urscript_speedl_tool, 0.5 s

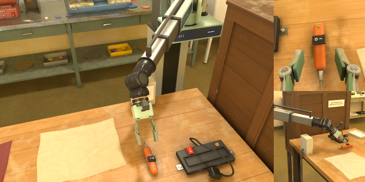R 36 673 592, 17 69 -70, -97 0 -24, 51. Camera 750, 0 60 80, 100 1 0

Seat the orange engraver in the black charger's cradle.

speedl(in_tool([-0.053, 0.001, 0.055, 0.00, 0.00, 0.00]), a=5)
rq_move(127)
